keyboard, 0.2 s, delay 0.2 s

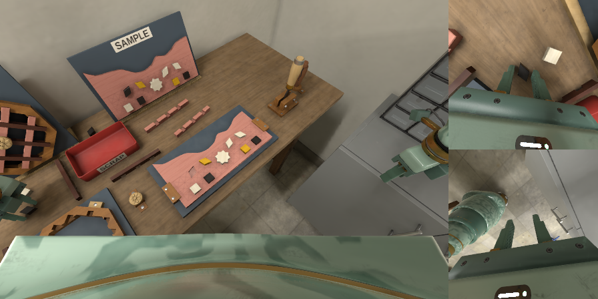R 431 473 197, 0 100 -1, 95 1 30, 38. L -553 566 131, -12 99 2, 20 0 98, 35. Base. Head 0 60. Camera 586, 0 87 50, 100 0 0

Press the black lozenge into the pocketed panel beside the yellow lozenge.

L> l1
